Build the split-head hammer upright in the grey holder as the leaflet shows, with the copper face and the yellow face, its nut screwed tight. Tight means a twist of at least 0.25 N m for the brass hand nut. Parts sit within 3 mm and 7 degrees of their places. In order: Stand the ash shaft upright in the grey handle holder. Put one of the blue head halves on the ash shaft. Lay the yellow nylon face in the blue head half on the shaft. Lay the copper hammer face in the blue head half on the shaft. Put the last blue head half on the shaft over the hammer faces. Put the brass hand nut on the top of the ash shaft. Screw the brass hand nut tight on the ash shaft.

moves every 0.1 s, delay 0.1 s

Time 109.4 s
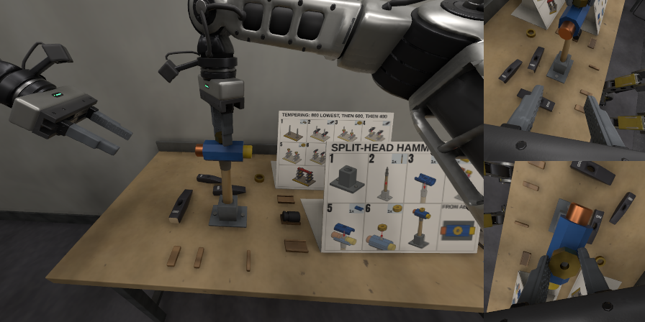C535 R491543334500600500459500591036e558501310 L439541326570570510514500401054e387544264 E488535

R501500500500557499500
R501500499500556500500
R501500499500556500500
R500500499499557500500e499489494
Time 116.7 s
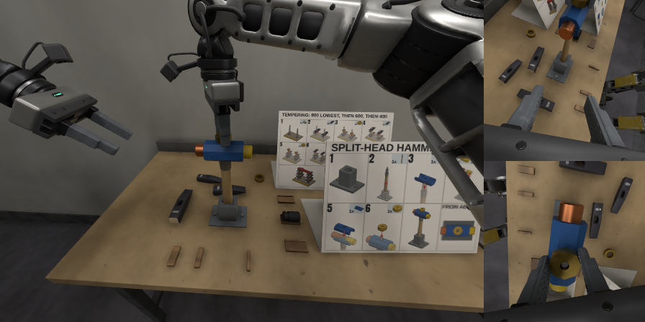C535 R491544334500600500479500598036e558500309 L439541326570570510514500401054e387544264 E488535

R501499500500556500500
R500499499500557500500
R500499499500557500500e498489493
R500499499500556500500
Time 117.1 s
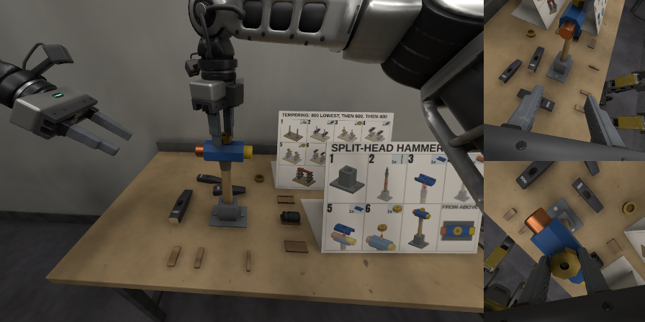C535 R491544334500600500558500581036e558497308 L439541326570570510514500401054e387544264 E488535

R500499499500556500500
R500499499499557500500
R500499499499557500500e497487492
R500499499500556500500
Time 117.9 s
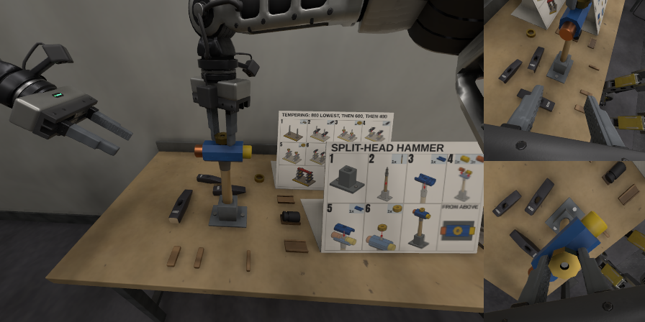C535 R491544334499600500576501435036e555487301 L439541326570570510514500401054e387544264 E488535

R500499500499556500500e491487488
R500499500499553500500
R500499500500536499500
R500499500500517500514
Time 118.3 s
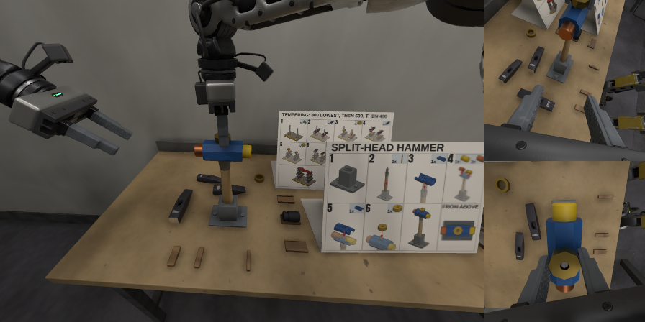C535 R491544334500600500508500400036e552482297 L439541326570570510514500401054e387544264 E488535

R500499500500506500512
hold
hold
hold
hold
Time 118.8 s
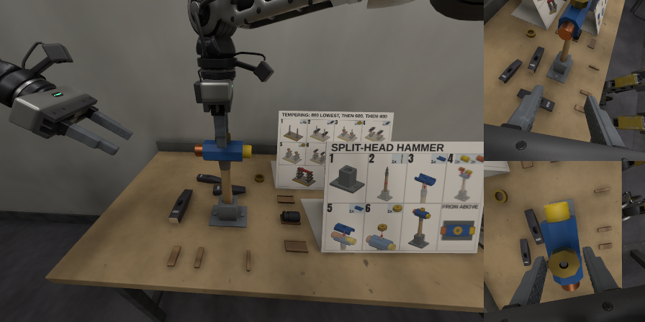C535 R491543334500600500499500400048e551481296 L439541326570570510514500401054e387544264 E488535

R500500500500495500500
R500500500500487500500
R500500500500470500500
R500500500500453500500
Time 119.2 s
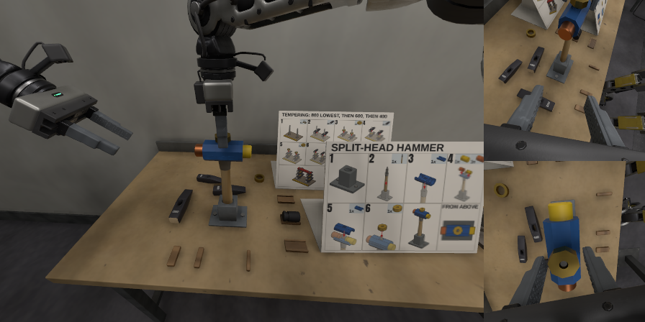C535 R491544334500600500513500401048e552482296 L439541326570570510514500401054e387544264 E488535

R500500500500445500500
R500500500500444500500
R500500500500444500500
R500500500500444500500
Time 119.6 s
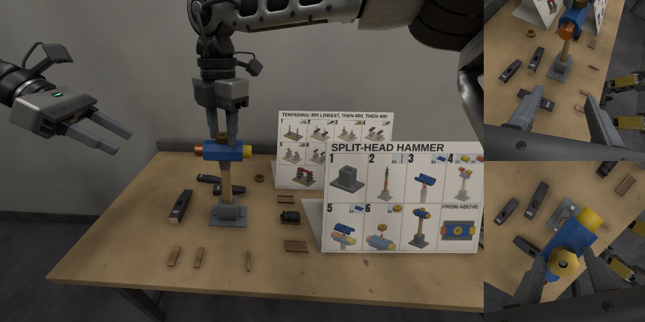C535 R491543334500600500580500440048e555487301 L439541326570570510514500401054e387544264 E488535

R500500500500444500500
R501500500500443500500e503509506
R500500500500443500500
R500500500500444500500
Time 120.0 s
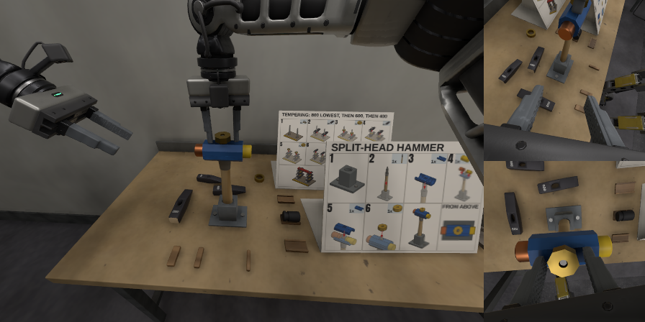C535 R491543334500600500598500519048e556491304 L439541326570570510514500401054e387544264 E488535

R500500500500444500500
R500501500500444500500
R500500500500443500500e502508505
R500500500500443500500
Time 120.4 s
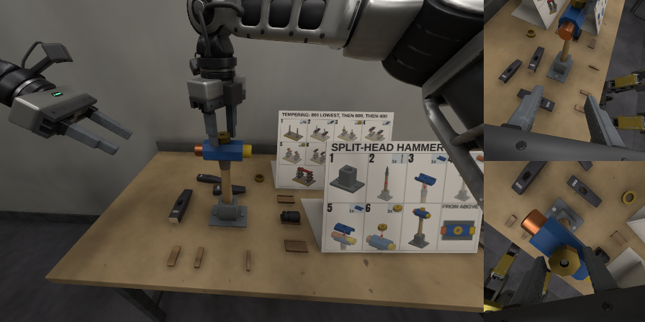C535 R491543334500600500552500585048e557496307 L439541326570570510514500401054e387544264 E488535

R500500500500444500500
R500501500500444500500
R500500500500444500500
R500500500500446500500
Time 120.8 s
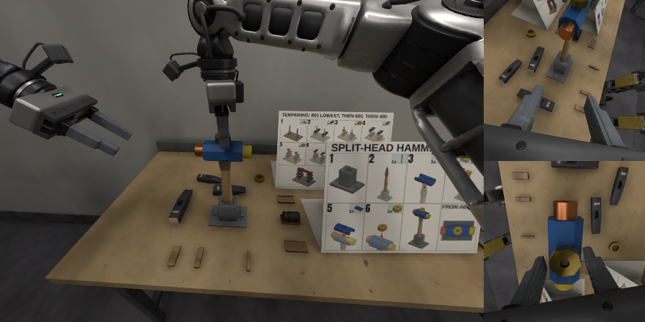C535 R491544334500600500472500596048e557500309 L439541326570570510514500401054e387544264 E488535

R500500500500461500500e500503501
R500500500500479500460
R500500500500491500460
R500500499500497500463
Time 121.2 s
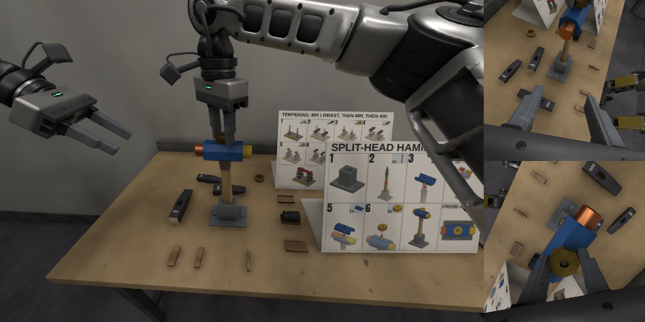C535 R491543334500600500431500572036e558502310 L439541326570570510514500401054e387544264 E488535

hold
hold
R500500500499507500500
R500500500499517500500
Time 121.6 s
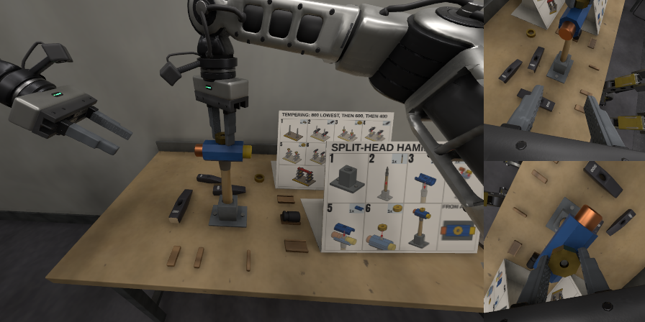C535 R491543334500600501430500572037e558502310 L439541326570570510514500401054e387544264 E488535

R500500500500534500500
R500500499500548500500
R500500500500555500500
R500500500499556500500e499489495
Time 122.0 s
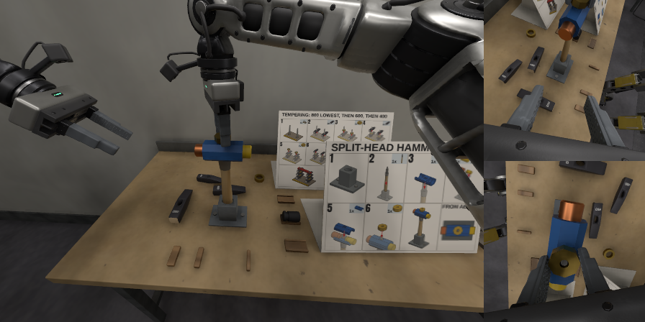C535 R491543334500600500478500598037e558501310 L439541326570570510514500401054e387544264 E488535

R500500500499556500500
R500500499500557500500
R500500499500557500500
R500500500500556500500
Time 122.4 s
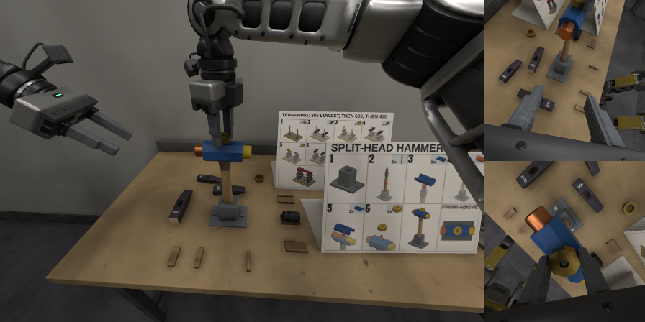C535 R491544334500600500557500582036e557497308 L439541326570570510514500401054e387544264 E488535

R500500500499556500500
R500500500499557500500e498488492
R500499500500557500500
R500499500500554500500
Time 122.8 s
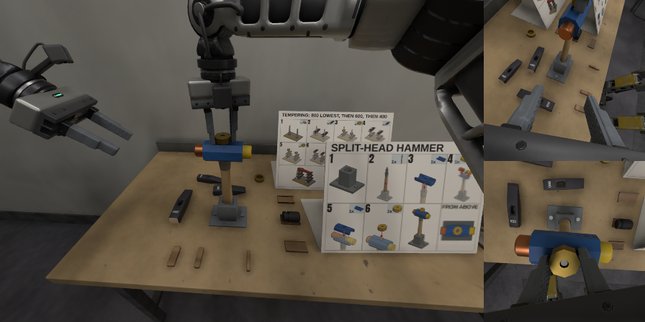C535 R491544334500600499599500513036e556492305 L439541326570570510514500401054e387544264 E488535

R501499500500541500500
R501499500500525500500
R500499500500512499500
hold
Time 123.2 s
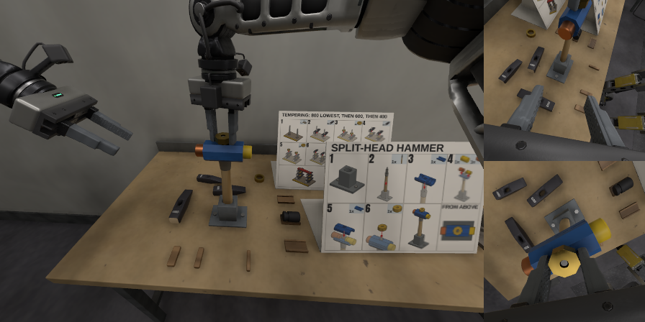C535 R491544334499600500593501462036e556489303 L439541326570570510514500401054e387544264 E488535

hold
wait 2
R501499500500500500500
R501499500500504500500
R500499500500512500500
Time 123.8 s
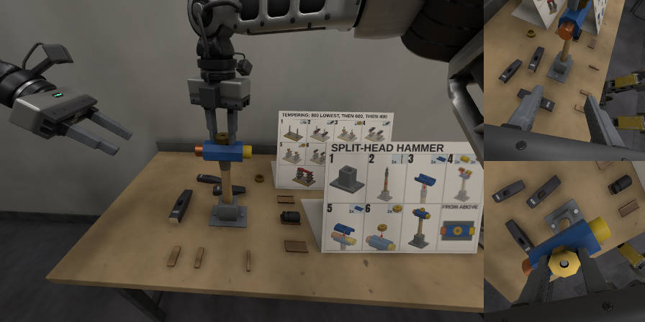C535 R491544334500600500592500461036e556489303 L439541326570570510514500401054e387544264 E488535

R500499500500518500500
R500499499500520500500
R500499499500519500500
R500499500500519500500
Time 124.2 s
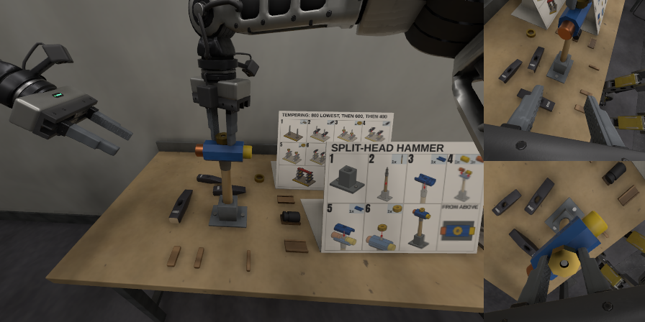C535 R491544334500600500581500441036e555488302 L439541326570570510514500401054e387544264 E488535

R500499500500520500500
R500499500500520500500
R500499500500519500500e496493494
R500499500500519500500
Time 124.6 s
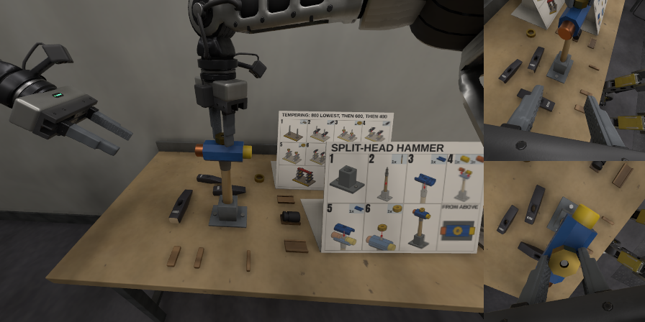C535 R491544334500600500561500420036e555486300 L439541326570570510514500401054e387544264 E488535

R501499500500520500500
R501499500500520500500
R500499499500515499500
R500499499500507499500
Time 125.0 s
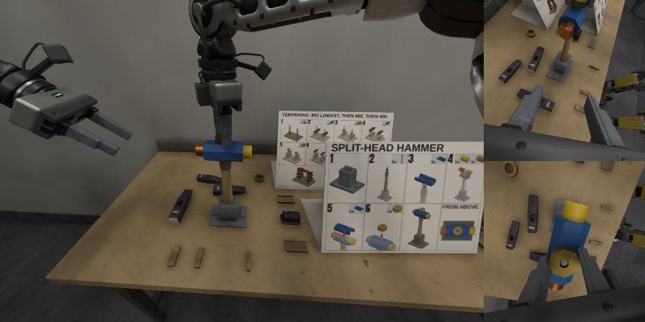C535 R491544334499600500535500406036e554484298 L439541326570570510514500401054e387544264 E488535

hold
hold
hold
R501499500500500500515
R501499500500500500511
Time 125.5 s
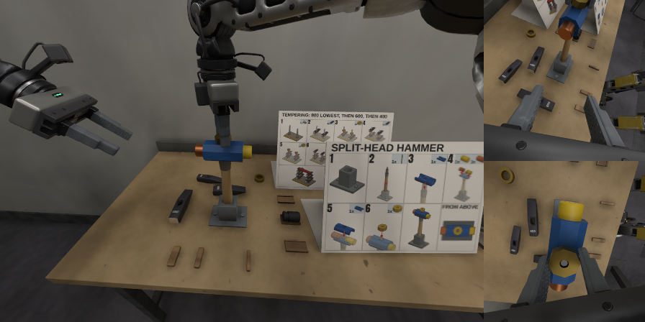C535 R491544334500600500529500404036e553483298 L439541326570570510514500401054e387544264 E488535

hold
hold
R499501500500497500500
R500501500500485500500
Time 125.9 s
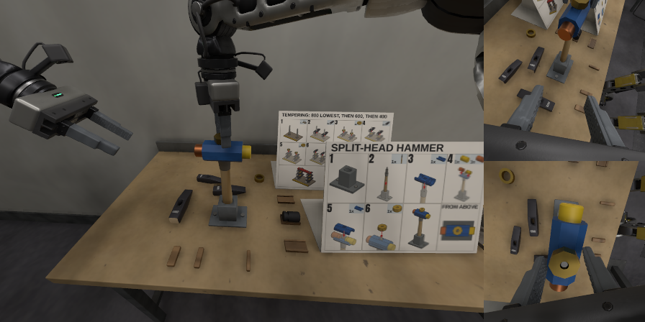C535 R491544334500600500529500404047e553483298 L439541326570570510514500401054e387544264 E488535

R500500500500470500500
R500500500500456500500
R500500500500449500500
R500500500500452500500
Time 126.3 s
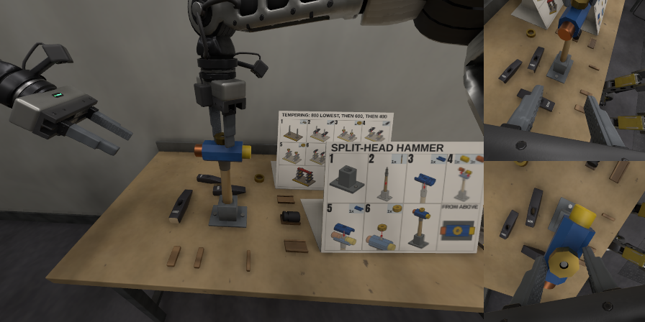C535 R491544334500600500564500423047e555486300 L439541326570570510514500401054e387544264 E488535

R500500500500461500460
R500500500500477500460
R501500499500491500464
hold
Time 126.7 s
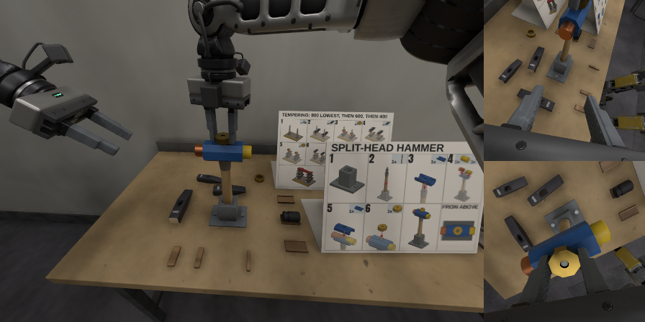C535 R491544334500600500595500469035e556490303 L439541326570570510514500401054e387544264 E488535

R500500500
hold
hold
R500500500500508500500
R500500500500515500500
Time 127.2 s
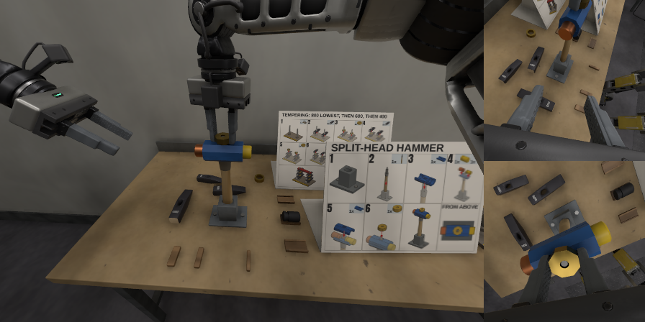C535 R491544334500600500596500471035e556490303 L439541326570570510514500401054e387544264 E488535

R500500500500518500500
R500500500500518500500
R500500500500518500500
R500500500500518500500e497494495
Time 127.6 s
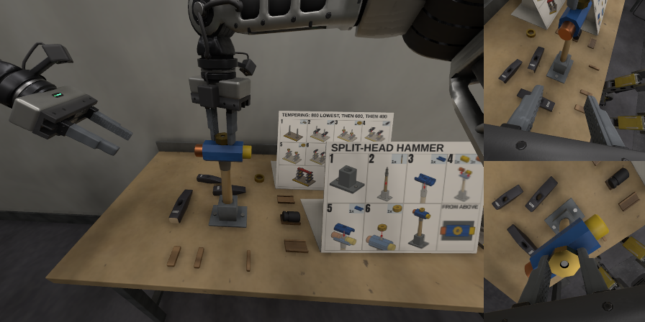C535 R491544334500600500586500449035e556488302 L439541326570570510514500401054e387544264 E488535

R500500500500517500500
R501500500500517500500
R501500500500518500500
R500500500500518500500
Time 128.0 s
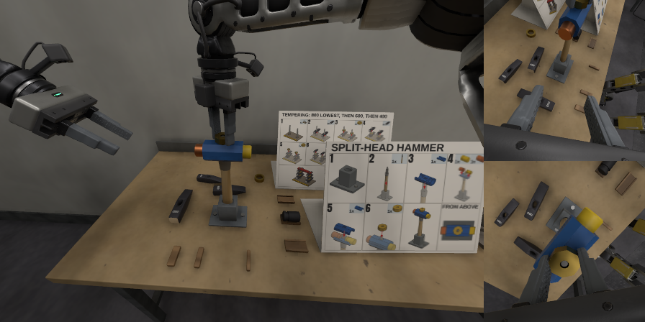C535 R491543334499600500570500429035e555486301 L439541326570570510514500401054e387544264 E488535

R500500499500518499500
R500500499500517499500
R501500499500513500500
R500500500500500500500
